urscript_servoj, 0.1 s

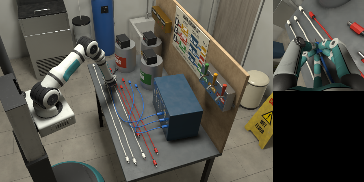R joints -21 63 98 120 41 20, 609 360 41, 32 73 -61, -24 -56 -80, 15, tips 0 -14 141, 12 -5 142, 12 11 142, -12 10 142, -13 -5 141. Torso joints 753. Base. Camera -103 -1155 1452, 39 62 -68, 85 -53 0
servoj([-0.3580, 1.0997, 1.7121, 2.0898, 0.7211, 0.3571])
rq_move(232)
set_thumb([0.000, -0.014, 0.141])
set_index([0.012, -0.005, 0.142])
set_middle([0.012, 0.011, 0.142])
set_ring([-0.012, 0.010, 0.142])
set_little([-0.013, -0.005, 0.141])
set_torso([0.753])
set_base([0.000, 0.000, 0.0000])

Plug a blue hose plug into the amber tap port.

servoj([-0.3540, 1.0529, 1.7445, 2.0754, 0.7135, 0.3762])
rq_move(255)
set_thumb([0.000, 0.001, 0.130])
set_index([-0.017, 0.006, 0.116])
set_middle([-0.009, -0.011, 0.119])
set_ring([0.011, -0.013, 0.117])
set_little([0.014, 0.005, 0.119])
set_base([0.000, 0.000, 0.0001])
